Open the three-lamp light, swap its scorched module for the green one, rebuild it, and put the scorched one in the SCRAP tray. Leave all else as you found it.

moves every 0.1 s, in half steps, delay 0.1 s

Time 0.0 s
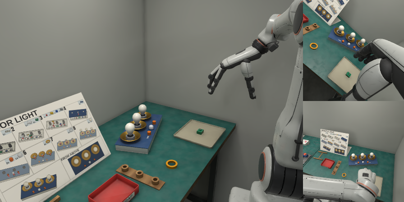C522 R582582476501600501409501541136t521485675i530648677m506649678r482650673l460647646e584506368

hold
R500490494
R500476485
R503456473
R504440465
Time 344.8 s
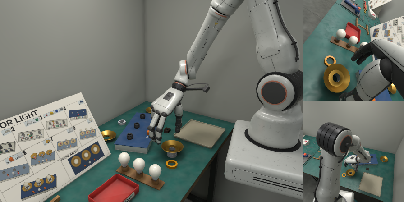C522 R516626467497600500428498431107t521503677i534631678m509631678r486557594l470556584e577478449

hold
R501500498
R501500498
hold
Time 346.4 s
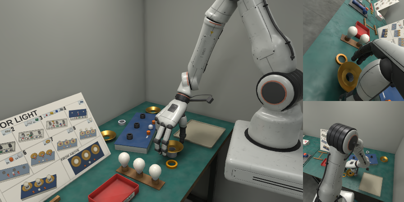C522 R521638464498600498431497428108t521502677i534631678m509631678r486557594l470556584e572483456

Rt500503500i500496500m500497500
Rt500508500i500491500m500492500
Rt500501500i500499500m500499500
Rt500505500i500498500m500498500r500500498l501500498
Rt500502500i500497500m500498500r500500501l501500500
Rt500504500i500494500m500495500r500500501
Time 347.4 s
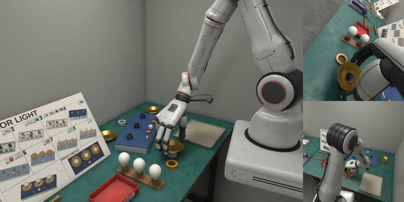C522 R521638464498600498430497428090t522510677i534621678m509622678r486557594l470556584e572483456

Rr500500496
Rt500506500i500496500m500497500r500500496l501500496
Rr500500496l501501496
Rt500506500i499496500r500500496
Rr500501496l500501497
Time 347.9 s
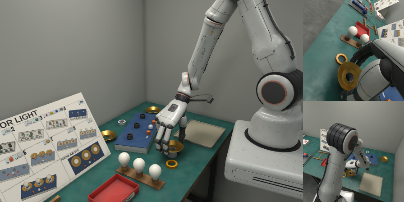C522 R521638464498600498430497428089t521511677i534620678m509621678r486557589l470556580e572483456

Rr500501496l500501497
R500492500
R501484498i500496500r499502498l500501498
R501476498
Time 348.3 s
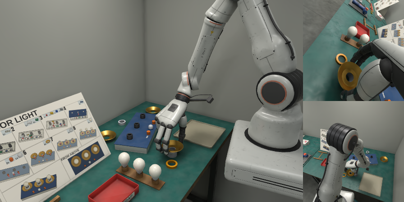C522 R521638464498600498430497428089t521511677i533620678m509621678r486558584l469558576e572482456

R497470501
R478462512
R453458526
R428468537
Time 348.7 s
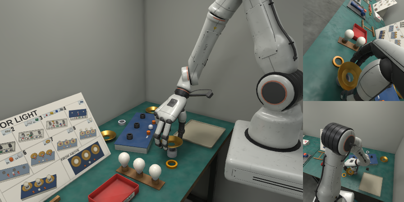C522 R519631465498600499430497428089t521511677i534620678m509621678r485559583l469558575e575480452

R413482548
R408490551
R406490550
R407490548
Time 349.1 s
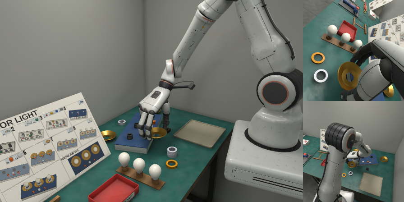C522 R501626475499600498431498428089t521511677i534620678m509621678r485559583l469558575e567484456

R408490551
R410490549
R416492545
R427492539
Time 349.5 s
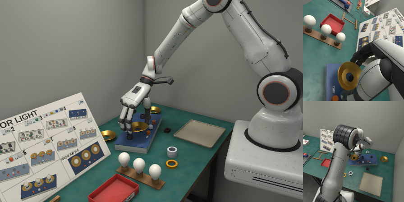C522 R480625486499600498431498428089t521511677i534620678m509621678r485559583l469558575e557493462

R441492532
R457494525
R470496516
R485496509
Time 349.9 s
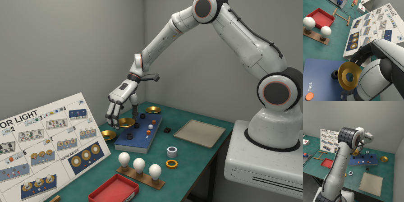C522 R466624493499600498430498428089t521511677i534620678m509621678r485559583l469558575e550501466

R497496503
hold
hold
R514502488
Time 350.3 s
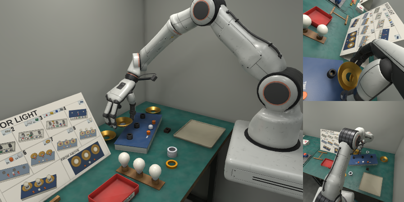C522 R464623494498600498430497428089t521511677i534620678m509621678r485559583l469558575e549502466

R525508476502500501500
R531512467t502506500i499496500r500501499
R532514465501500503500
R529518471501500503500
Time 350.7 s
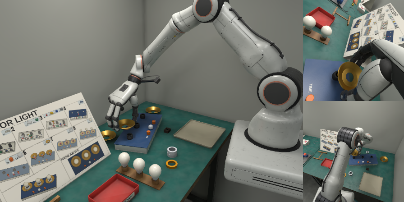C522 R468625490498600499430498428089t521511677i534620678m509621678r485560583l469558575e551499464

R523524477
R512526488
R506528496t499506500
R503524499
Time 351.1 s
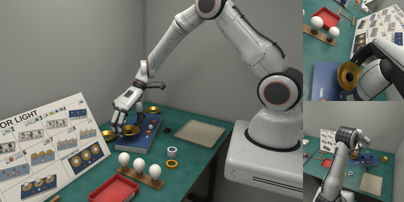C522 R472632485497600500430498428089t523511677i533620678m509621678r486560583l469558575e552498464

R500520500
R500516500
R503512499
R503506499
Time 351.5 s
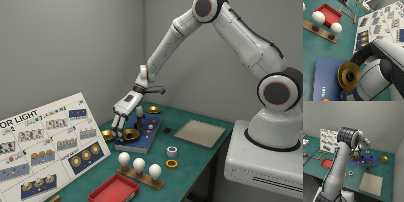C522 R472636486497600499430497428088t522511677i533620678m509621678r486560583l469558575e550500465

hold
hold
Rt500504500i500497500
Rt500501500i500499500m500499500
Rt500499500i500501500m500501500
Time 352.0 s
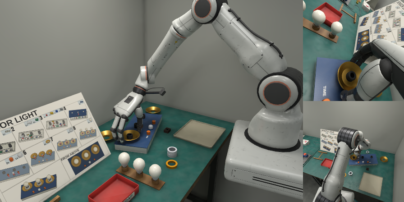C522 R472637485497600500430498428089t522510677i534620678m509621678r486560583l469558575e550500465

Rt500499500i500502500m500502500
Rt500498500i500502500m500502500
Rt500497500i500502500m500503500
Rt500494500i500506500m500505500r500499502l500499502
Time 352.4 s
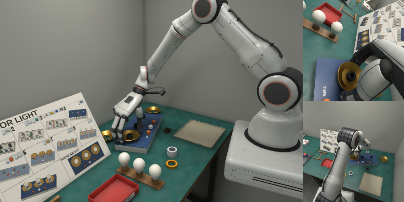C522 R472637485497600500430498428093t522509677i534622678m509623678r486560583l469558575e550501465

Rt500490500i500509500m500507500r500500504
Rt500491500i500507500r500501505l500499502
Rt500495500m500503500r500501505l501498505
R503494499t500501500r500500503
